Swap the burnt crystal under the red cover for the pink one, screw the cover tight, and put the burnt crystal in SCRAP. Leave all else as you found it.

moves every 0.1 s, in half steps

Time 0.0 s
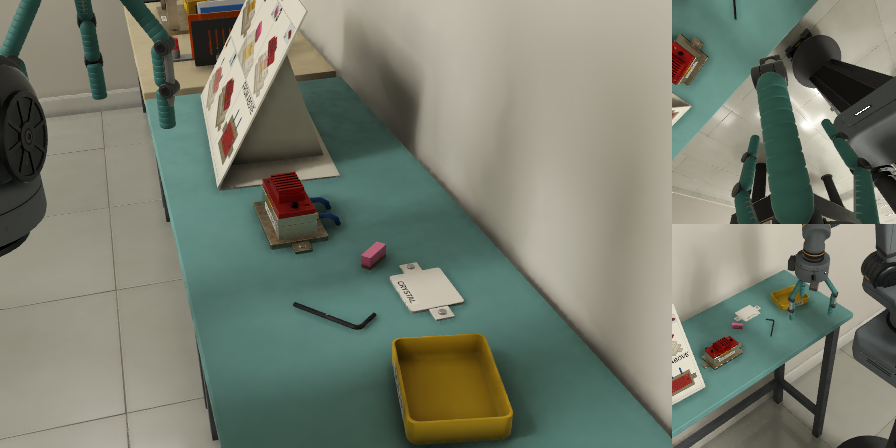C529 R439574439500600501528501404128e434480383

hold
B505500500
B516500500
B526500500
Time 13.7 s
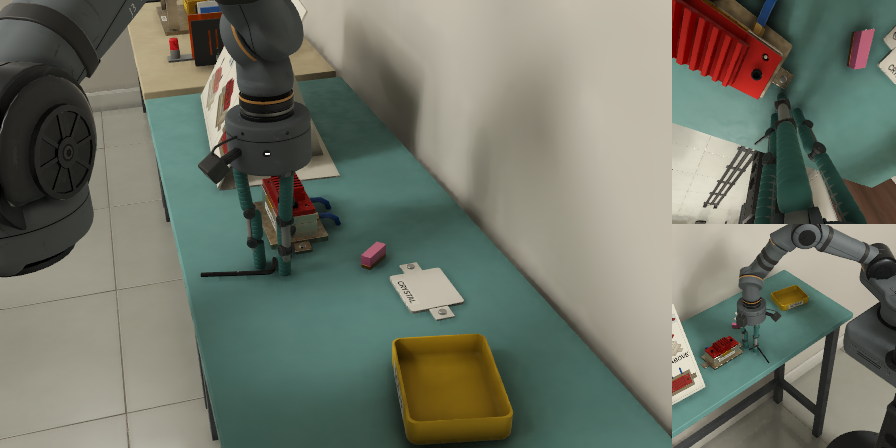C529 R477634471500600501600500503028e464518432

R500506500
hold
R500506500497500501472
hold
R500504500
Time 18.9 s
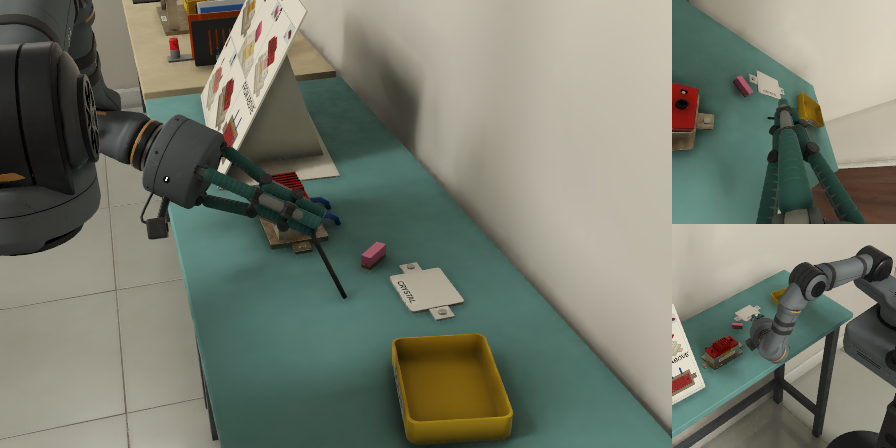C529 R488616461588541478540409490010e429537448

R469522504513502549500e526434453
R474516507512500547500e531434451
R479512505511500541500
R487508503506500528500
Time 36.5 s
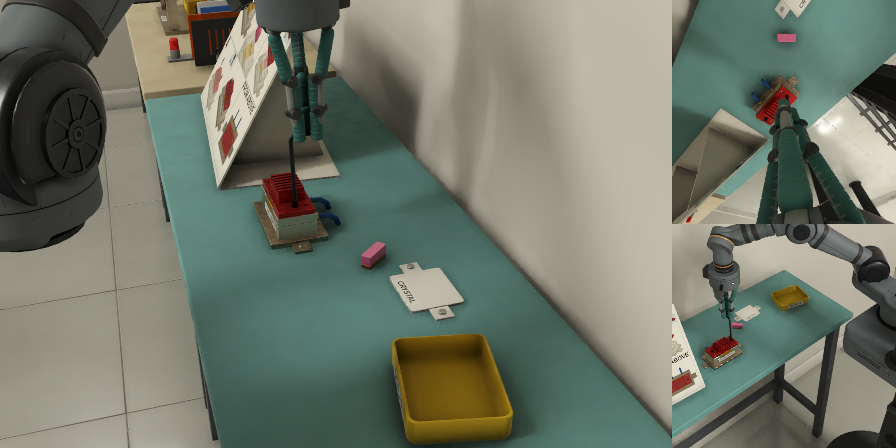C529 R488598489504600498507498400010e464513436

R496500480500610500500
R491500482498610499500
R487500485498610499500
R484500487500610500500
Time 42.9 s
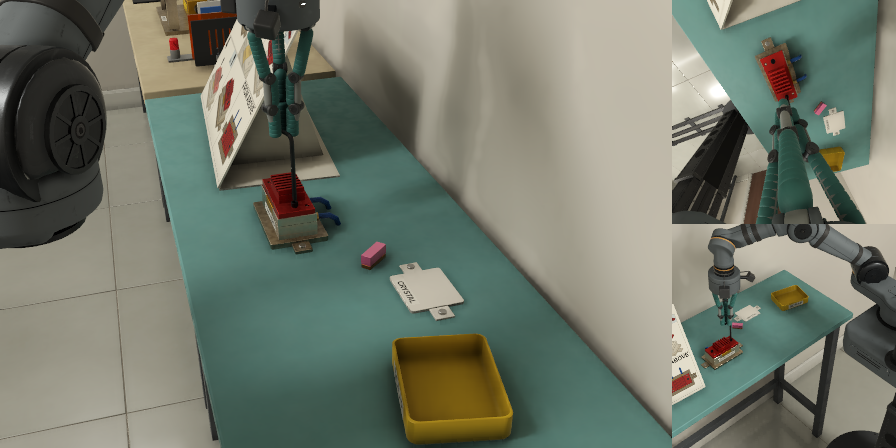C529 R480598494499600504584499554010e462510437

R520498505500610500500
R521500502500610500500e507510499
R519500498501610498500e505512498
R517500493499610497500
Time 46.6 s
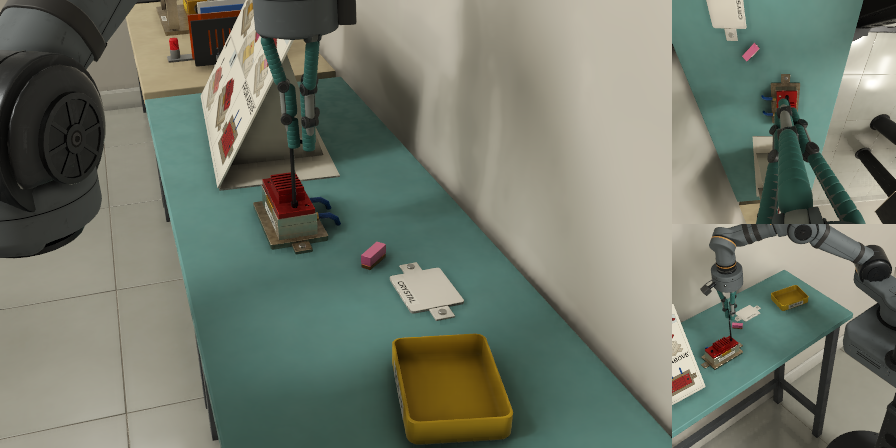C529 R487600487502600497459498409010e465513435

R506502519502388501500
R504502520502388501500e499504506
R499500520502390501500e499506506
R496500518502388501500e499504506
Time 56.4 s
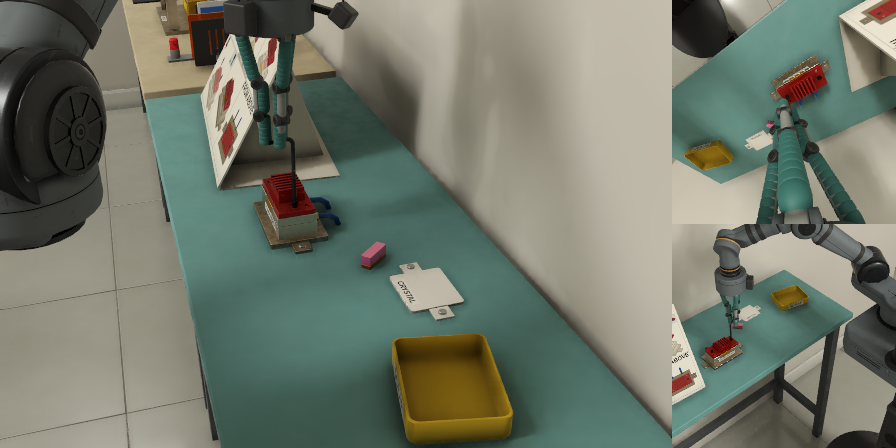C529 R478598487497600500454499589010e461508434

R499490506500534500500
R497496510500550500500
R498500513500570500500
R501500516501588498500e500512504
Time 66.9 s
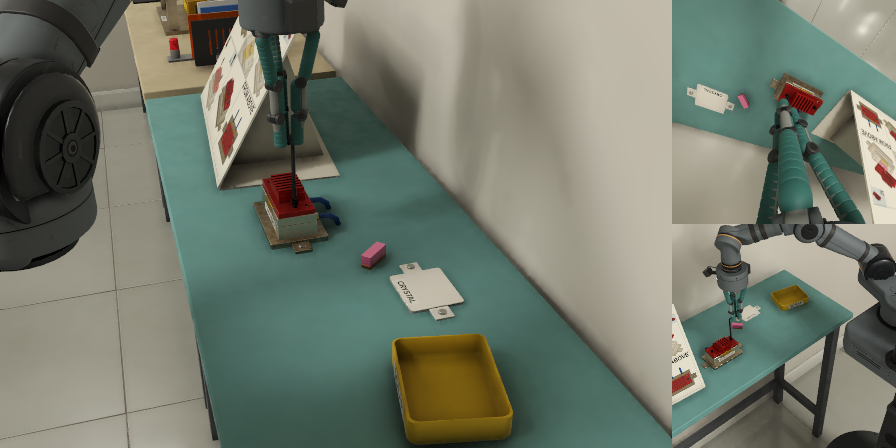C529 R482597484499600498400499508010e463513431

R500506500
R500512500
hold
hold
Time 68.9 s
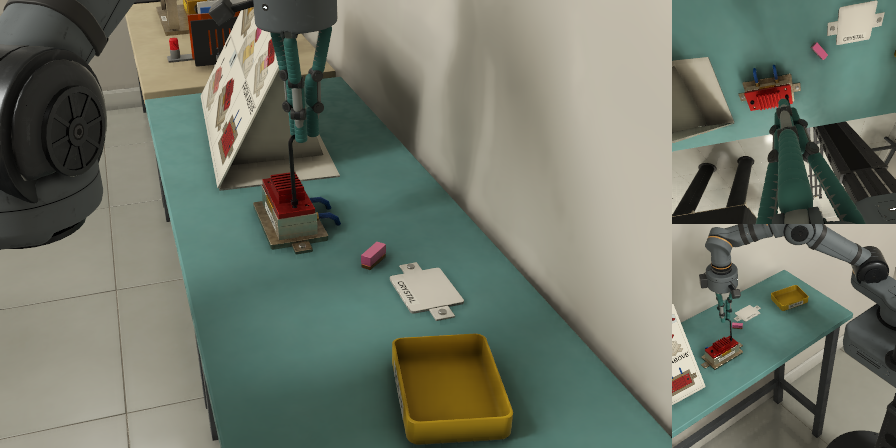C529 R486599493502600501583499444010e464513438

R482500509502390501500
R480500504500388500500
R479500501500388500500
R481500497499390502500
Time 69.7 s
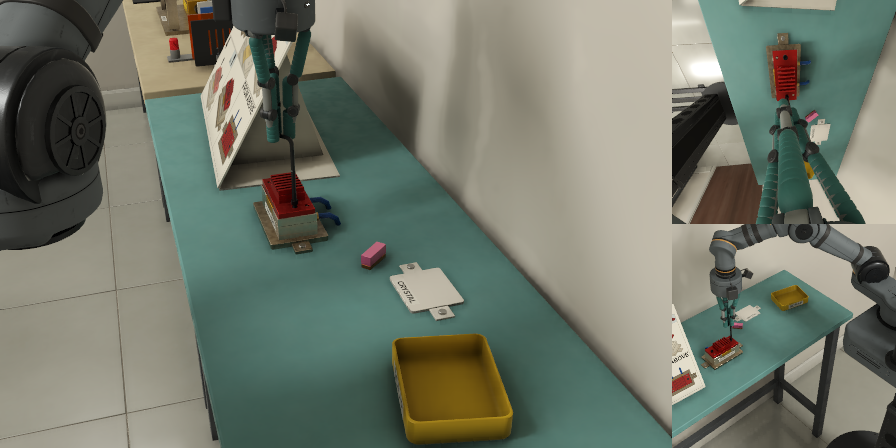C529 R478599492498600502547499588010e461510436

R494500481499390502500
R497502483497400501500
R499502484500410500500
R503502486500428500500
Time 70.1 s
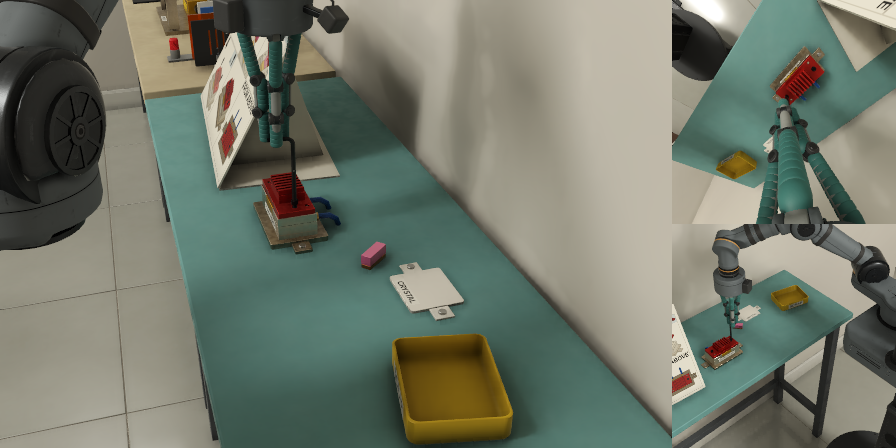C529 R477599488498600500472499596010e461508435

R503500490499450502500
R503502495497474501500
R501502498498492499500
hold
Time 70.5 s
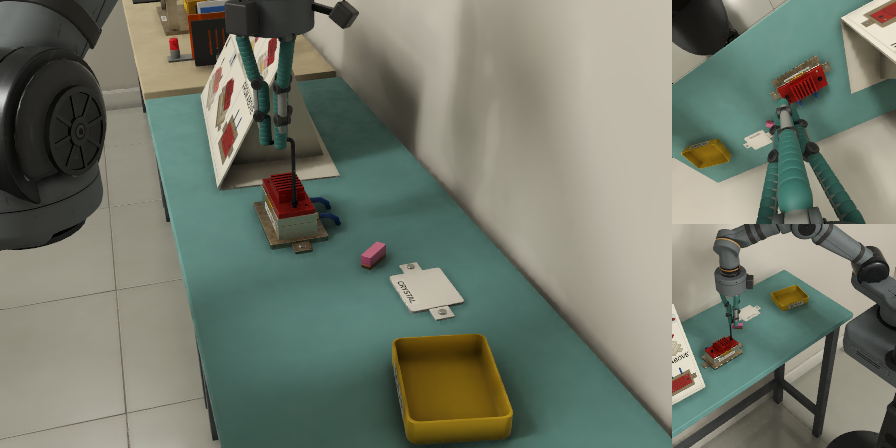C529 R478599487497600499450500587010e461508434

hold
R502494501500508500500
R500488504500518500500
R499490506500534500500
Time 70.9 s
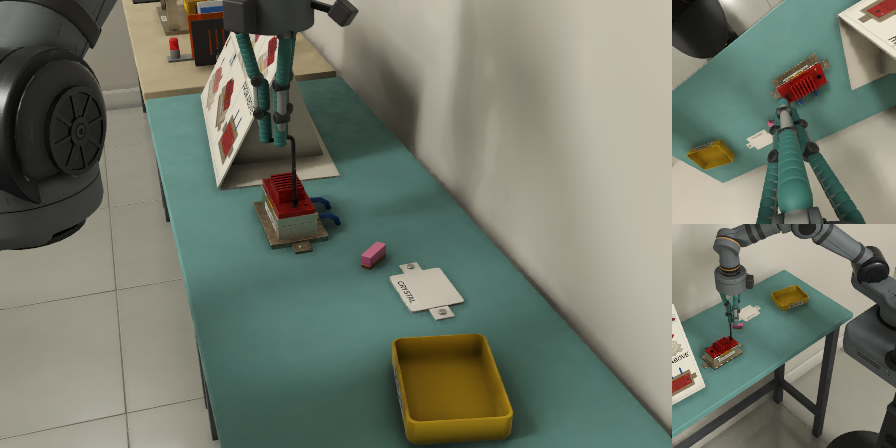C529 R478598487497600499456499590010e461507434

R497496510500550500500
R497498514500570500500
R500500518500588500500e501512503
R504500518501600498500
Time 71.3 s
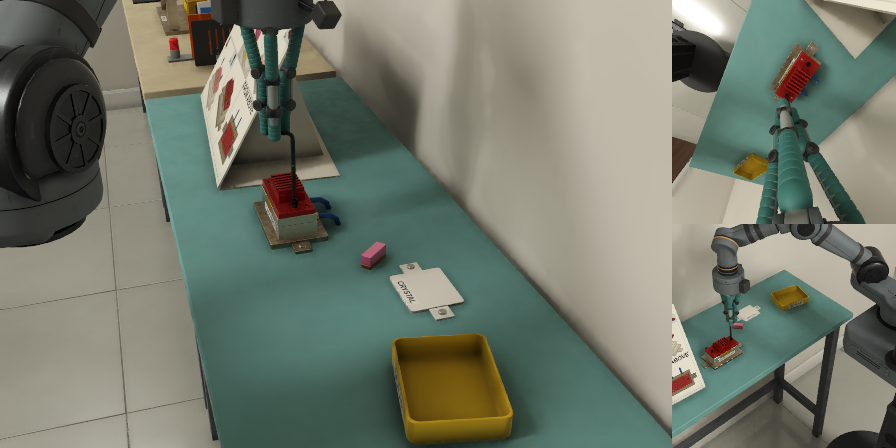C529 R477597490497600501506500600010e461508436

R508500515501606498500
R510500516500608500500
R513500515500610500500
R517500511500610500500
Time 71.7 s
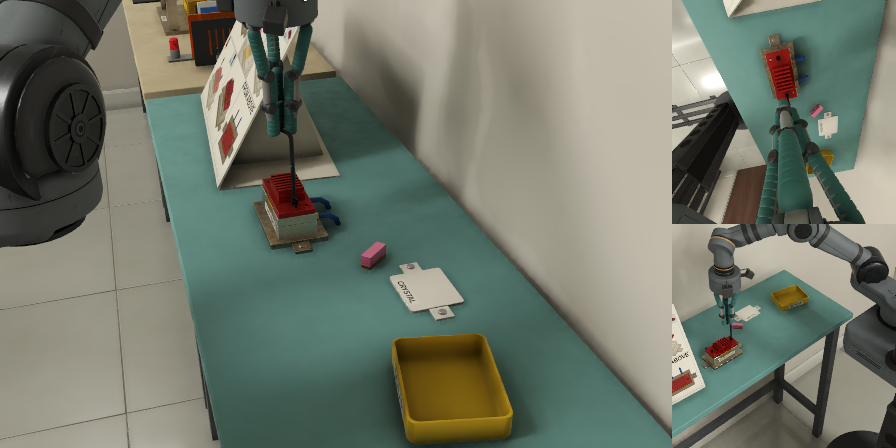C529 R480597494499600502577500564010e462510437

R520500505501608498500
R519500503501608498500
R518500500501610498500e506512501
R518500496500610500500
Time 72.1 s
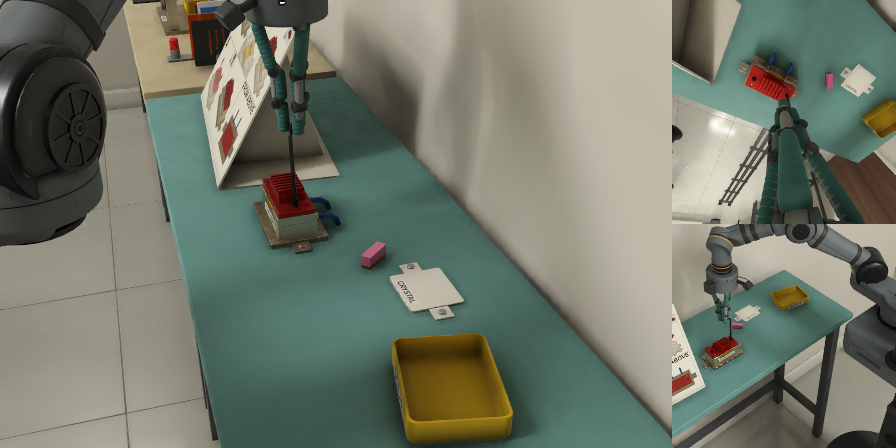C529 R484597494502600503599499487010e463512438

R517500488500610500500
R516498486500610500500
R512500486500608500500
R508500484498610499500
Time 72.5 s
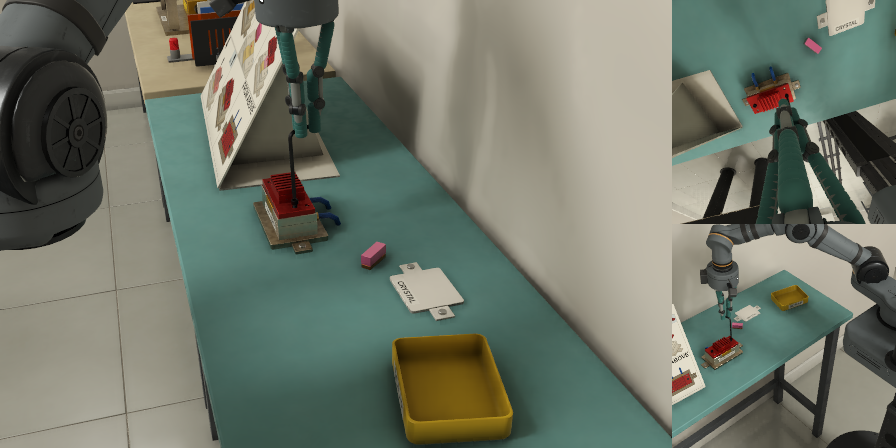C529 R487597492502600501557500418010e464512437

R504500482498610499500
R501500480499610497500e501504489
R496500480501608498500e501506485
R494498481500608500500
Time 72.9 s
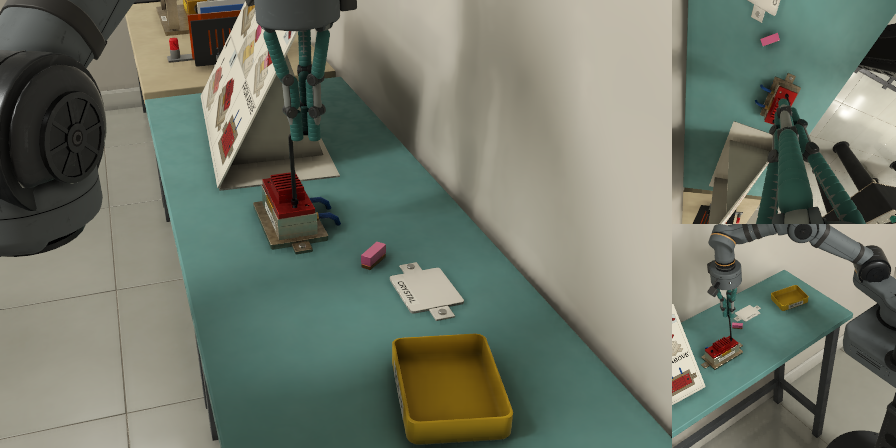C529 R487597488503600499478499403010e465512434

R490498484500610500500
R484500487500610500500
R483502489498608499500
R484500492498600499500
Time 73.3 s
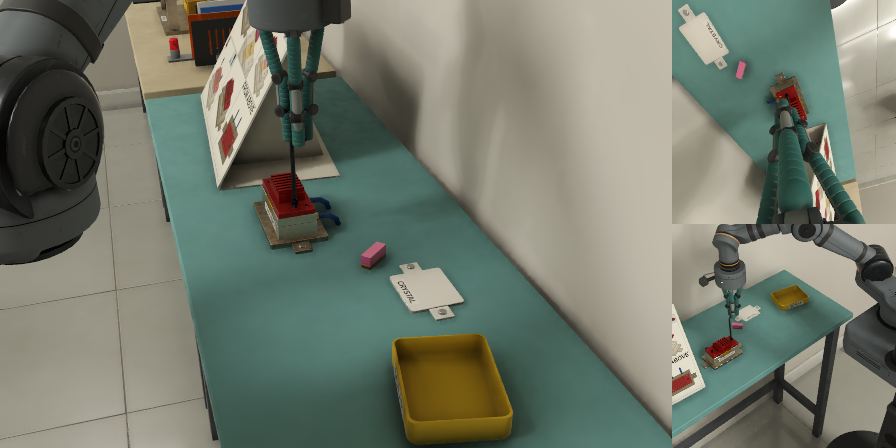C529 R485597484501600497413500451010e464512432

R486500497500590500500
R487500500500570500500
R491500500500550500500
R495500502500526500500
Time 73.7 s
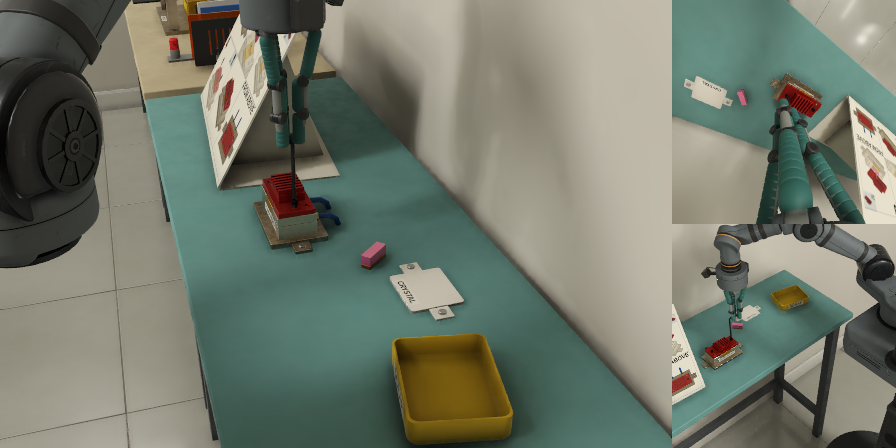C529 R482597484499600497400499503010e463512431

hold
R500500500
R500500500500500500500
hold
R500500500
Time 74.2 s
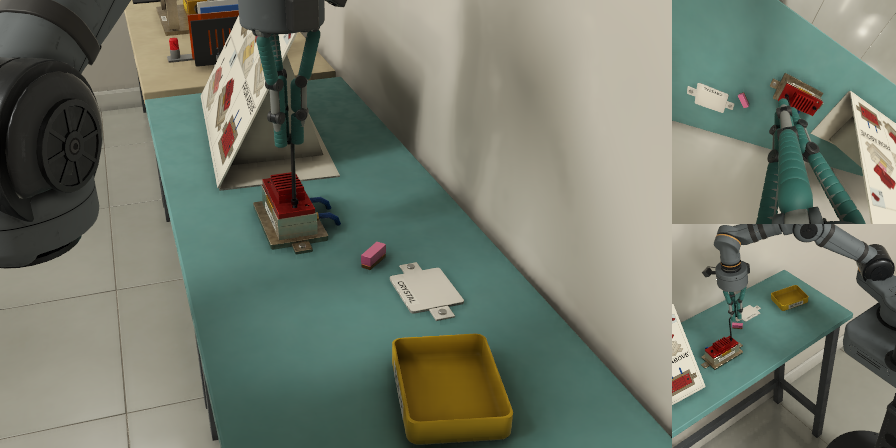C529 R482597484499600497400499507010e463512431

R500506500
R500512500
hold
hold
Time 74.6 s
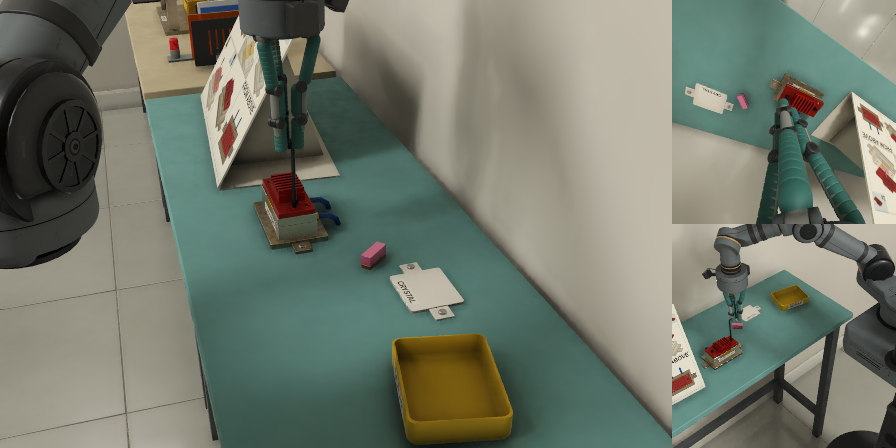C529 R482599484499600497400499507010e463513432

R501500498
hold
hold
hold
R504500500500480500500
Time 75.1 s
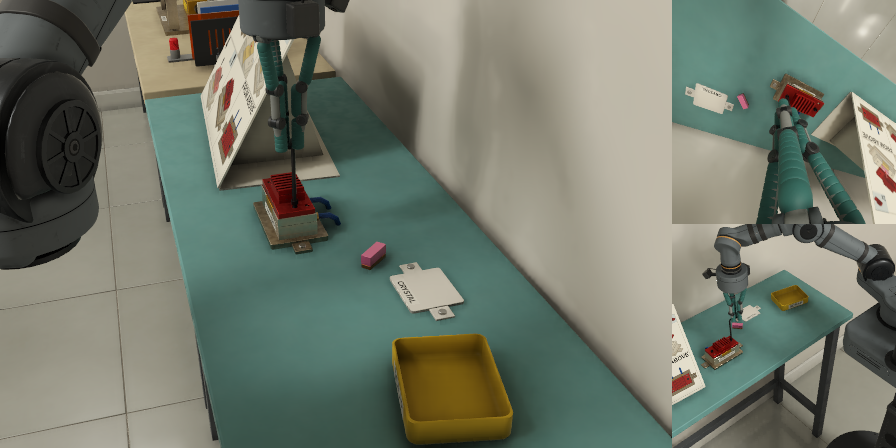C529 R482599484499600497400499507010e463513431

R509502500500456500500e503506499
R511502501500436500500
R514502503500420500500
R515502505500410500500
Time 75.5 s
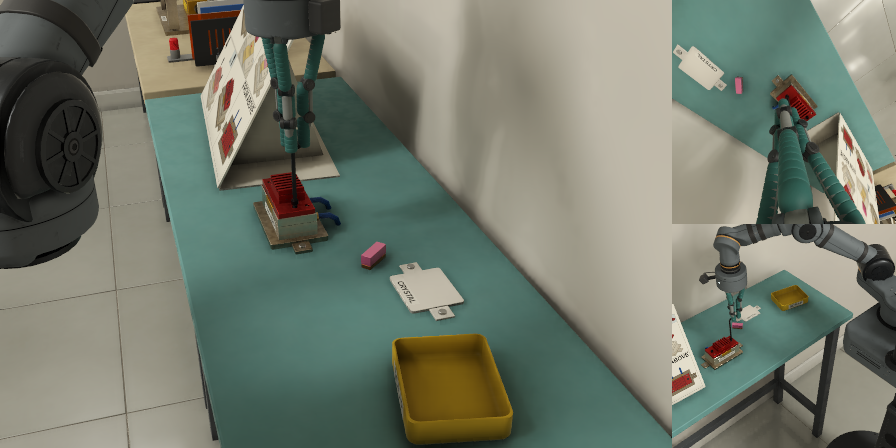C529 R484599484500600497408499462010e464513432

R515502510500404500500
R513502511500402500500
R511502514500402500500
R508502515500402500500
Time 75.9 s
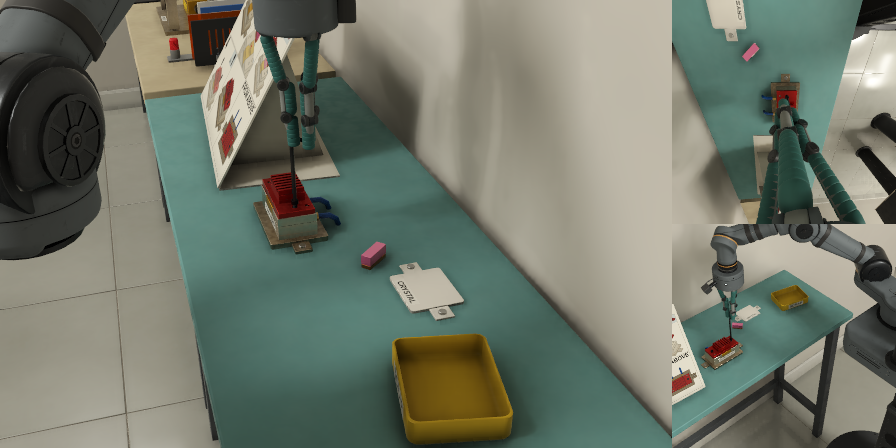C529 R487599486502600498457499410010e465512434

R504502518500400500500
R503502517502402501500
R500502518502404501500e501506507
R496502516500410500500e497508505
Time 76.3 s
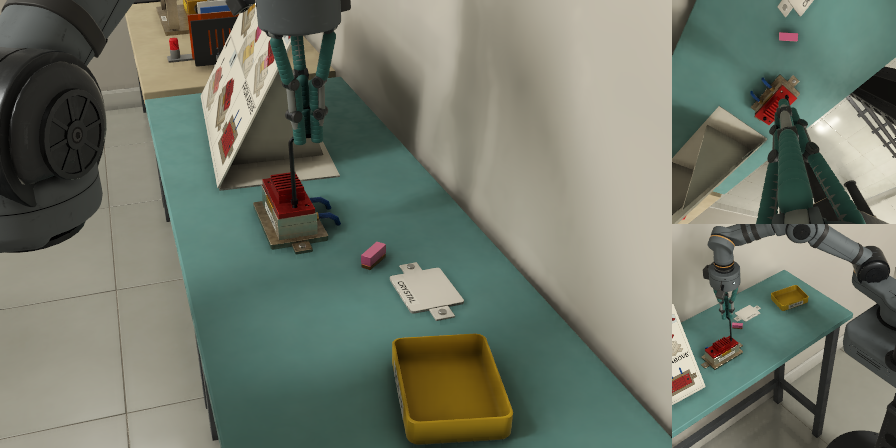C529 R488599490503600500530499405010e465513436

R495500515500420500500
R495500511500436500500
R496500507502456501500
R498500504502478501500
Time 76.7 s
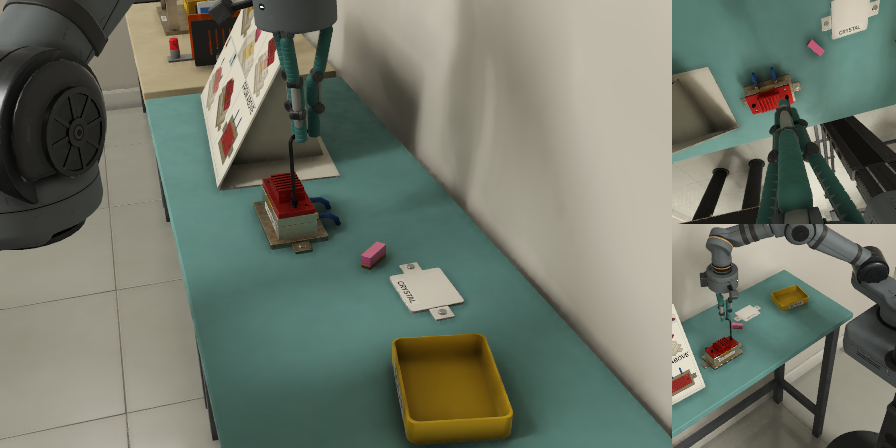C529 R487599493503600501571499430010e464513437

hold
hold
R497494501500500500500
R497488501499500497500
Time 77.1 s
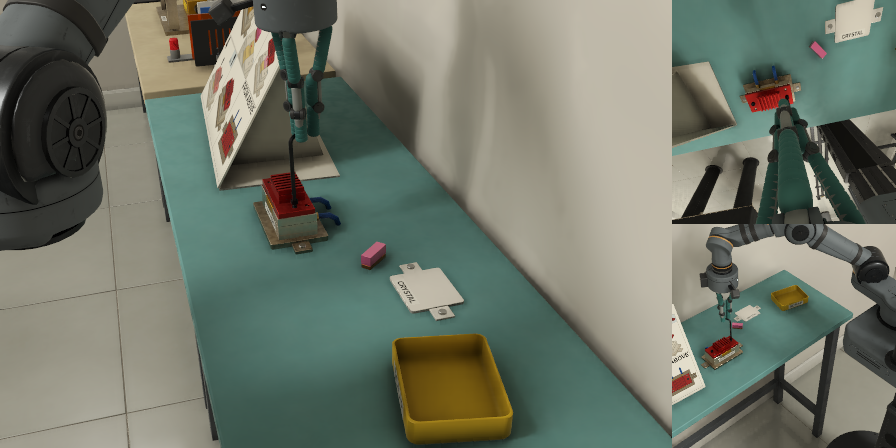C529 R486598493503600502573499432010e464513437

R498490499
hold
hold
hold
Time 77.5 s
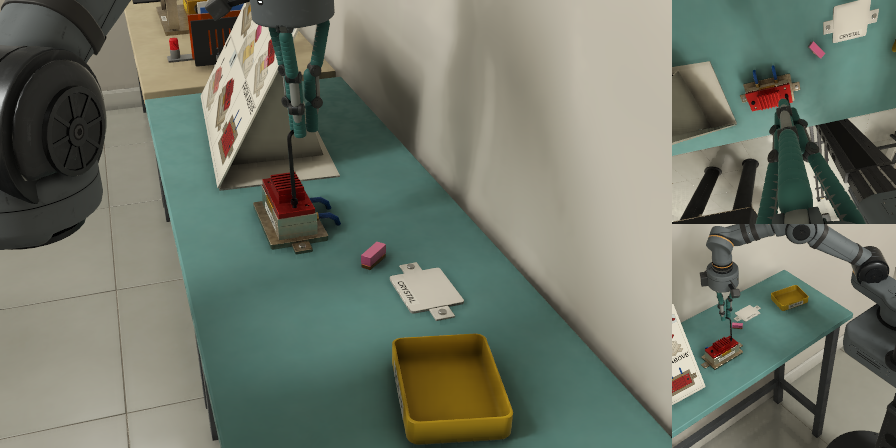C529 R486597493504600501573498432010e463512437

R498484504500520500500
R494470508500546500500
R490476511500574500500
R486490515498592499500
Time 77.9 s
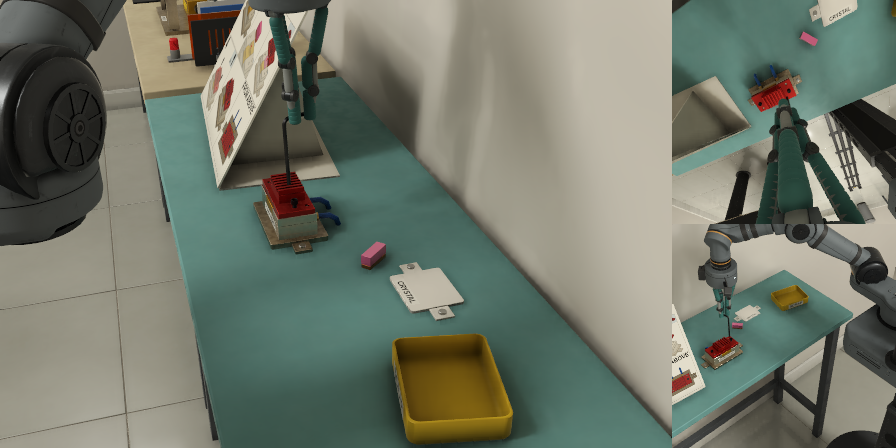C529 R485593494504600501547499412010e462511439

R484498519498600499500
R483500521499604497500
R481500520501604498500e494522521
R481498520501604498500e493520519
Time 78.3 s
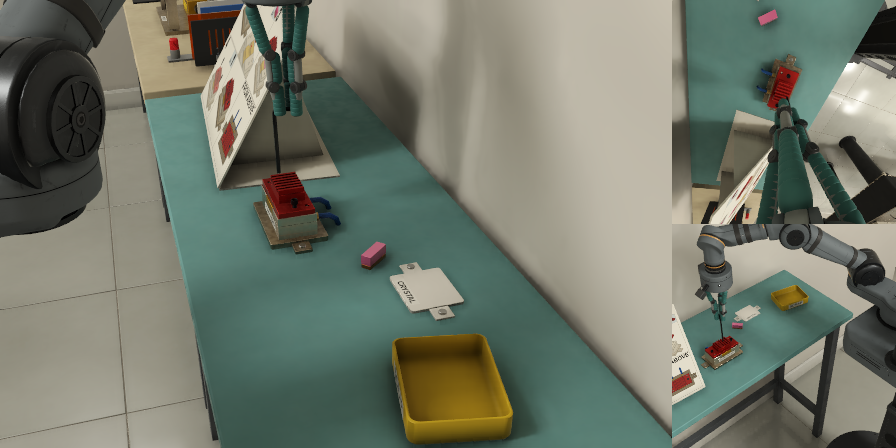C529 R481593498503600497472498404010e461514444

R484500519500604500500
R481500520500604500500
R481502520500604500500
R484504519501602498500
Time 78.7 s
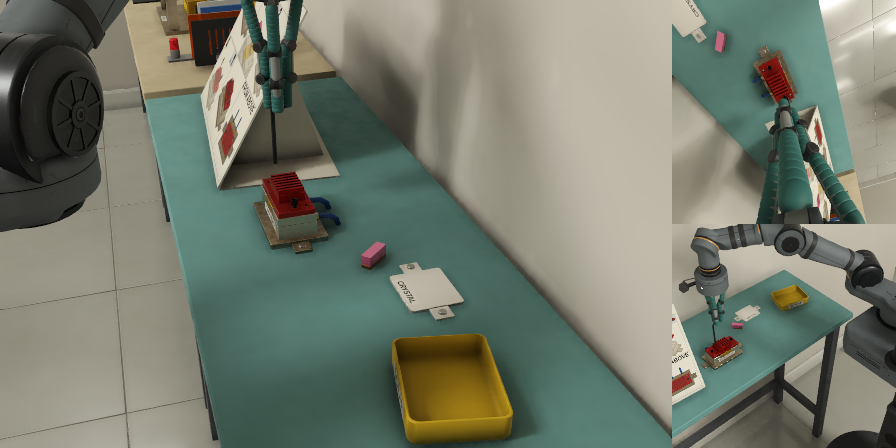C529 R477593502500600496412498452010e459518449

R488510514501600498500
R490514511500592500500e504526506
R493522505500566500500e504526504
R498526504500536500500
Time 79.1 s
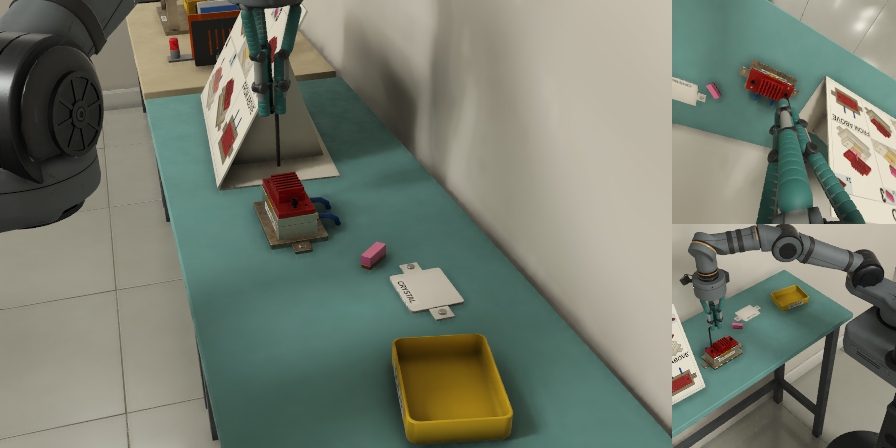C529 R475596505498600497401499516010e459522451

R499516502
R500504500500504500500
hold
hold
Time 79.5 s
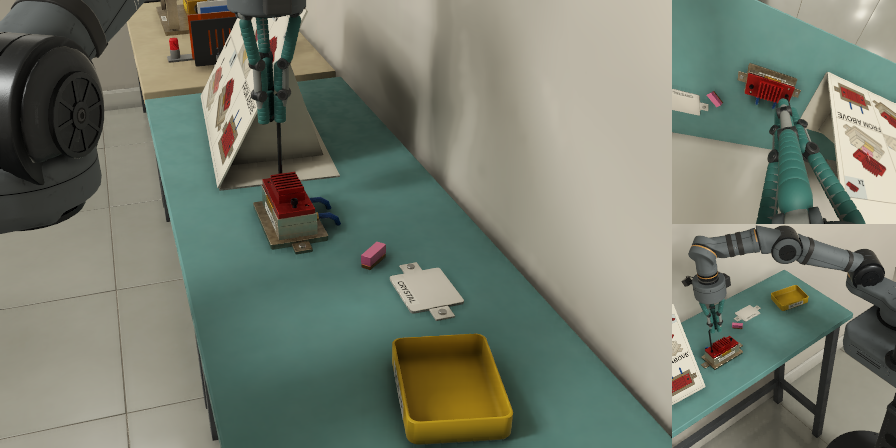C529 R475598505498600497403499522010e460523451

R500500500
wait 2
R500504500
R501508498
R501510498
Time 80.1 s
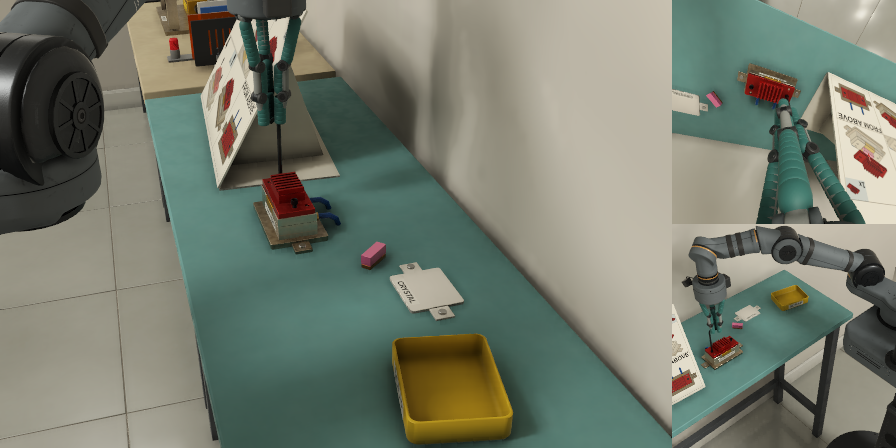C529 R475599505498600497402499522010e460524451

R500510500
hold
R500502500
hold
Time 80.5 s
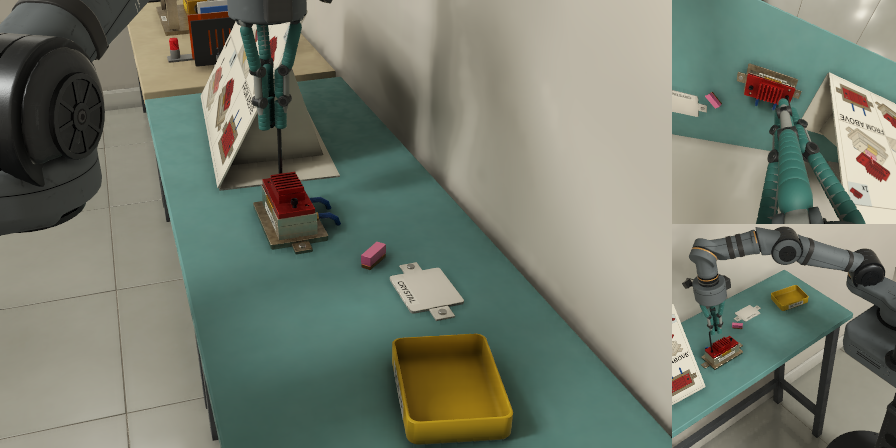C529 R475600505498600497402498522010e460525450

hold
R504502500500476500500
R510502498500450500500
R513502500500426500500
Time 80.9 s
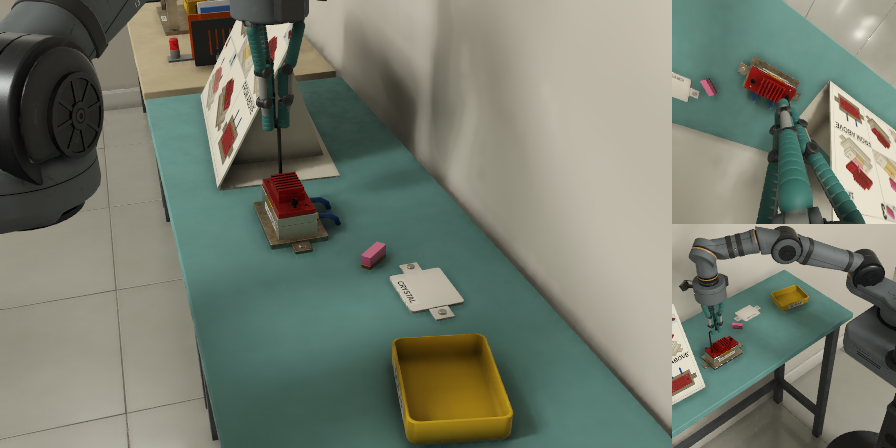C529 R476600505498600497400498497010e460524451

R517502502500410500500
R518502504500398500500
R518502509502390501500
R516502513502388501500
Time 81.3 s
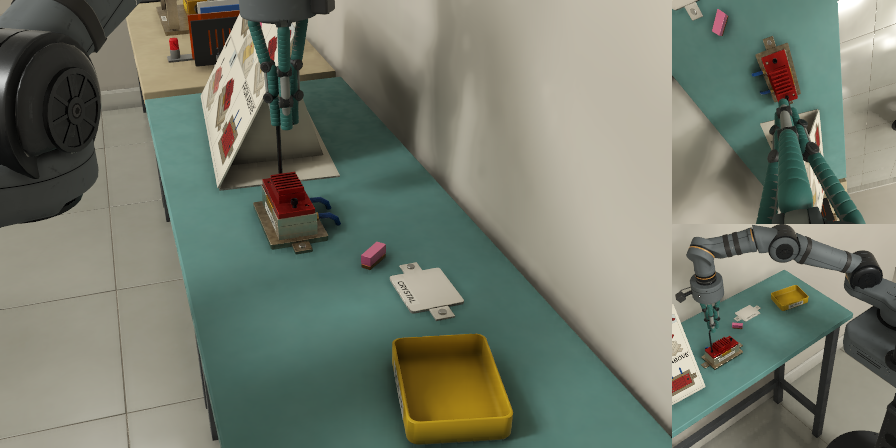C529 R480600506501600497432498427010e460522452

R514502516502386501500
R510502521501386498500
R505502521503386499500e498506513
R501502521502388501500e497506510
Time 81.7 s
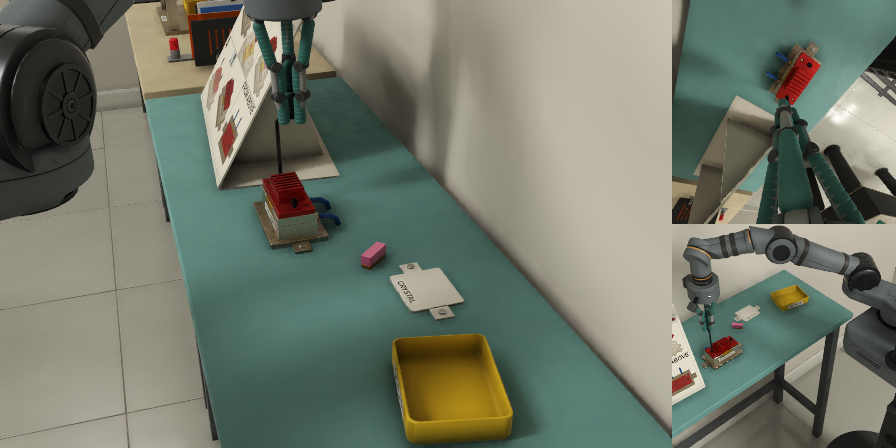C529 R482600510503600499512499401010e460523455

R496502521501388503500e496504509
R492502521500386500500e492502512
R487502518500386500500e491500509
R484502514502388501500e494498504
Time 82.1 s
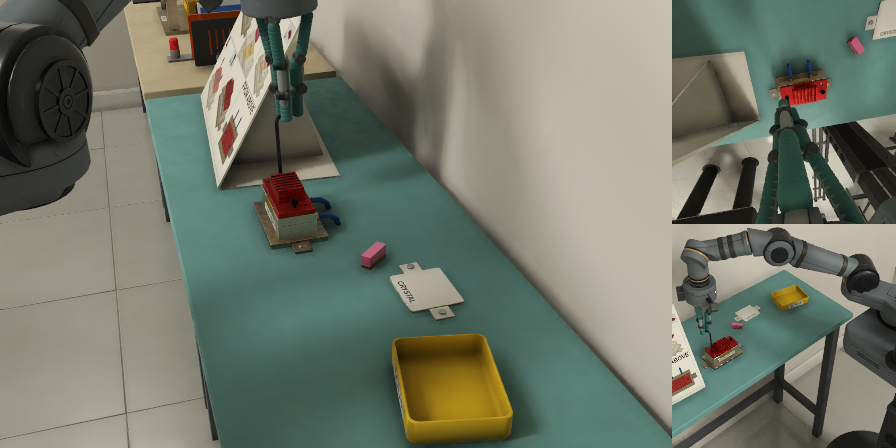C529 R480600514503600501583498444010e458523457

R483502512501388503500
R481502506499386502500
R479502503499386502500
R479502496499386502500
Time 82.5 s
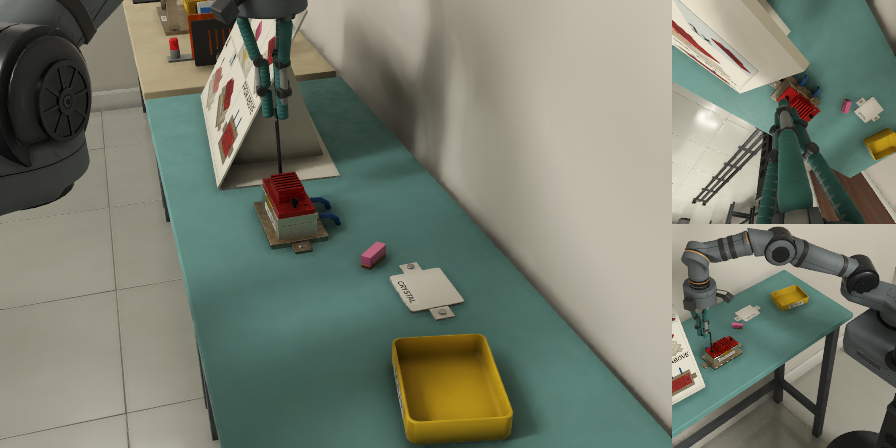C529 R476600515501600503597498526010e457521457

R481502493501386503500
R484502487499388502500
R485502486500388500500
R490502484500386500500
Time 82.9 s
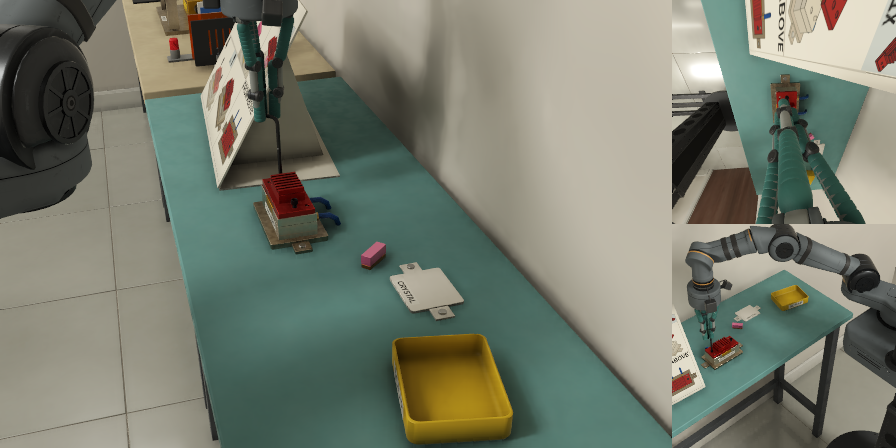C529 R472600513498600503543498590010e456518455

R494502481499388502500
R498502481499396502500e505500489
R502502483500408500500
R503502486500428500500
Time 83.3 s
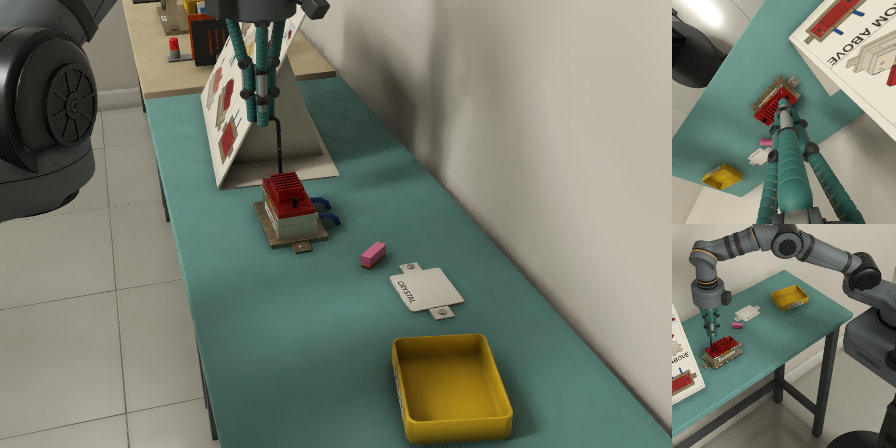C529 R471600509497600501471498596010e457517453

R504502491498450499500
R502502496498474499500
hold
hold
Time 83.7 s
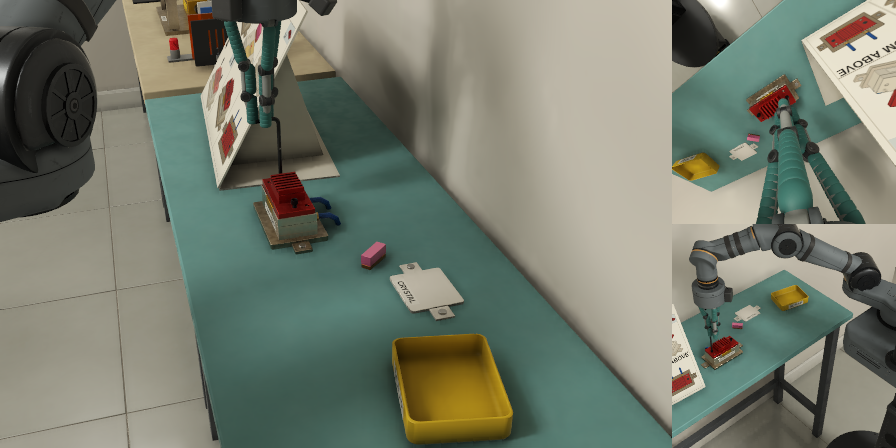C529 R471600508497600500455499589010e457516453

R502494501500508500500
R503488504501518503500
R501490507501534503500
R499496511500550500500
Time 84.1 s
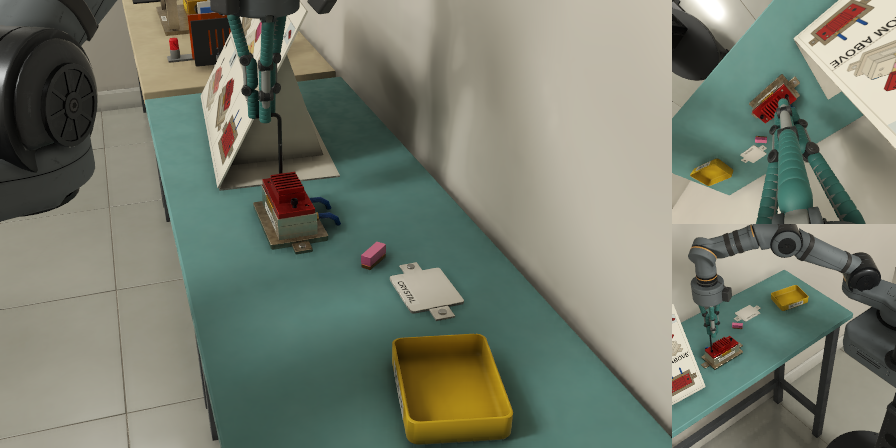C529 R472598509496600501473498596010e457516453

R500498513501570498500
R501500516501588498500
R503500517500600500500
R507500517500606500500
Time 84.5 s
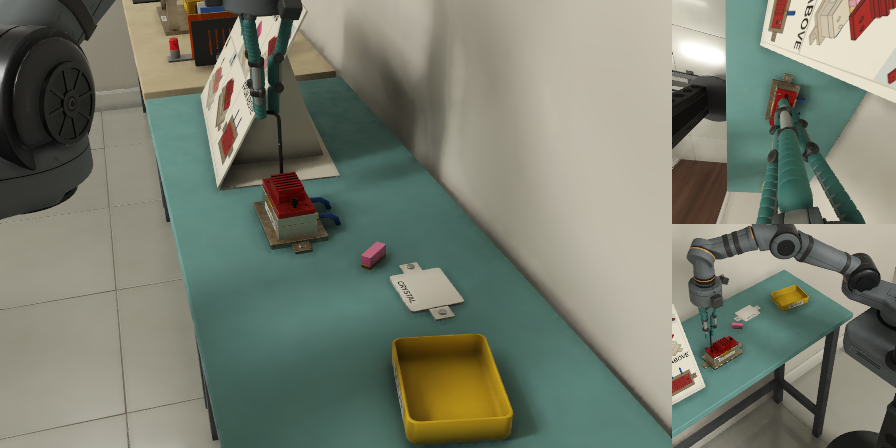C529 R472598512497600503540498592010e456517454

R512500517500610500500
R515500514500610500500e504516506
R515500510500610500500
R520500505501610498500
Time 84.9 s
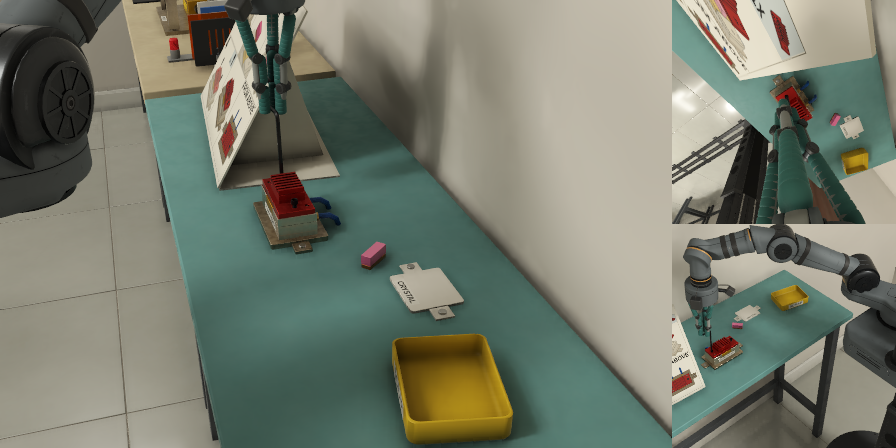C529 R476598515500600504595498532010e457519456

R519500503501610498500
R519500498500610500500
R519500494500608500500
R518500491500610500500
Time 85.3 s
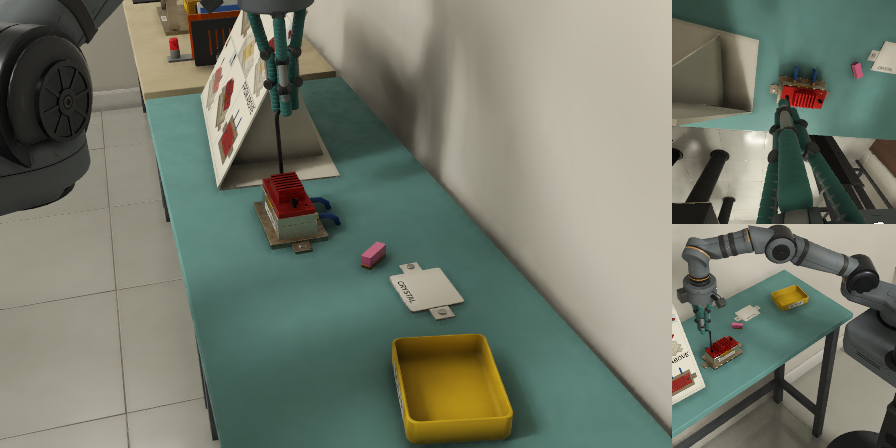C529 R480598514503600503588498452010e458520456

R513500487498610499500e506512501
R511500483498608499500
R507500481500610500500
R505498480500610500500
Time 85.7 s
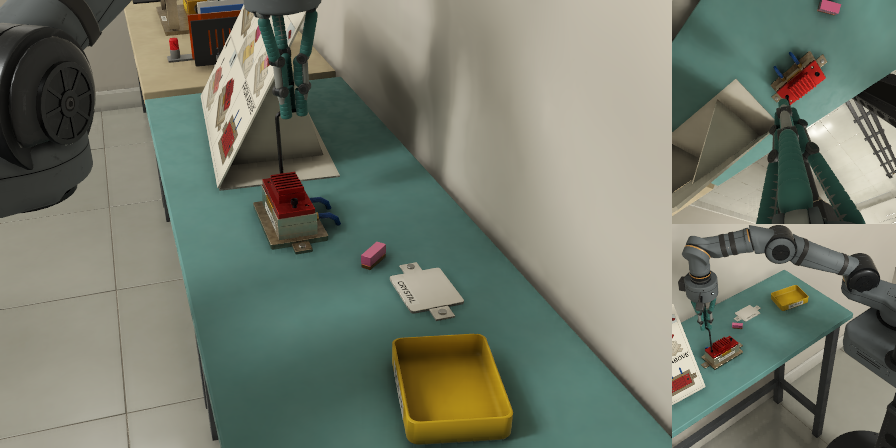C529 R482598511504600499523499403010e459522456

R498498481498608499500
R496500482498610499500
R491502482498610499500e504506488
R488500483500610500500
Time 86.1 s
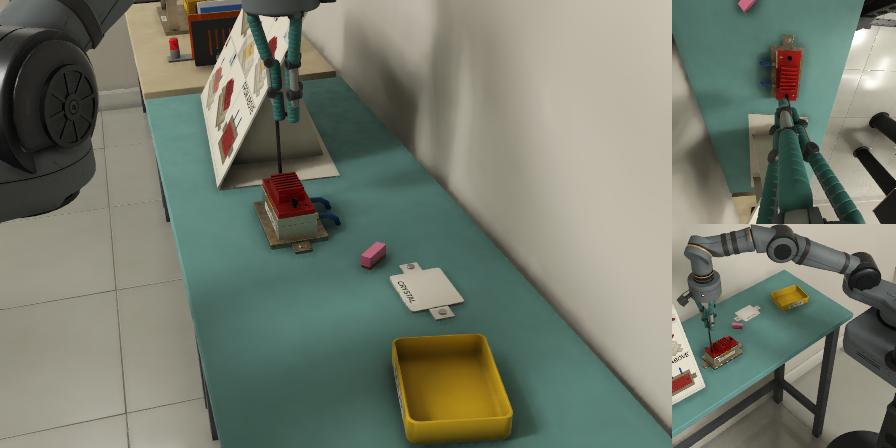C529 R481598507502600496444498417010e460522454

R487500487501610498500
R483500489498608499500
R480500495497600501500
R483500498500588500500
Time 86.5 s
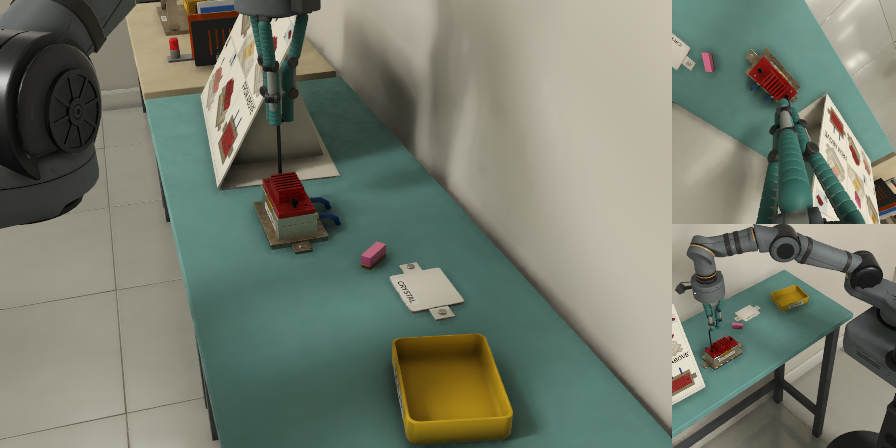C529 R477598505499600496402498481010e460522452

R489500499500570500500
R494498499500550500500
R495500502500526500500
R497500501500508500500
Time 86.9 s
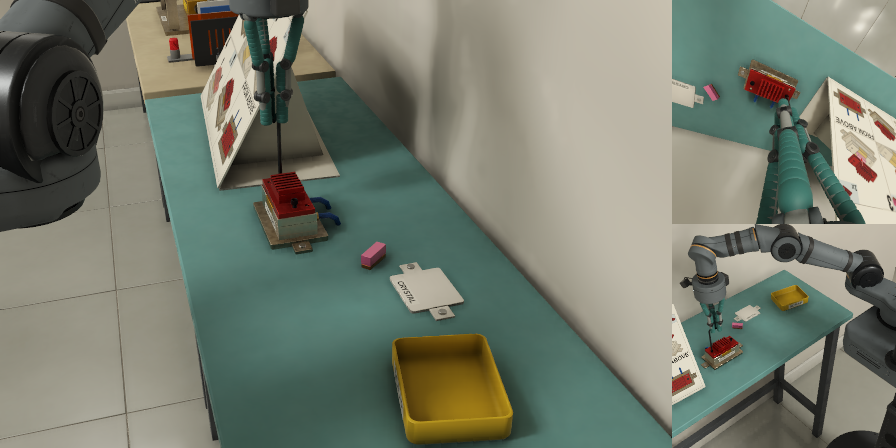C529 R475598505497600496401498512010e460522451

R500500500500502500500
hold
hold
R500506500
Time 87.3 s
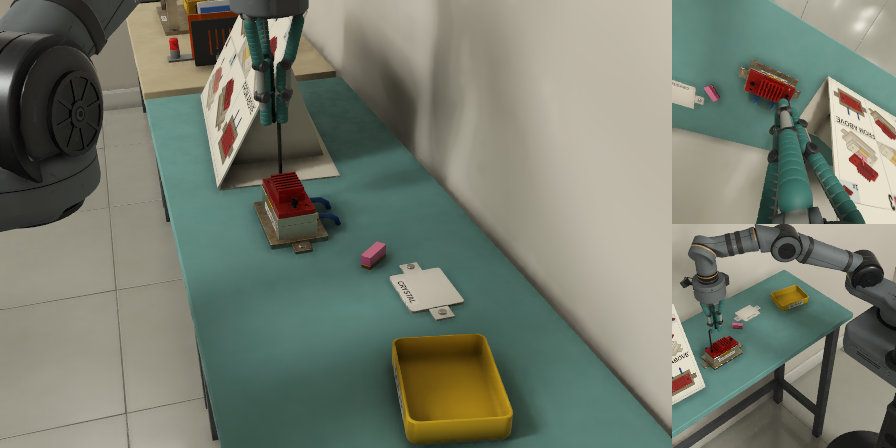C529 R475598505497600497401498513010e460522451

R500512500
hold
hold
hold
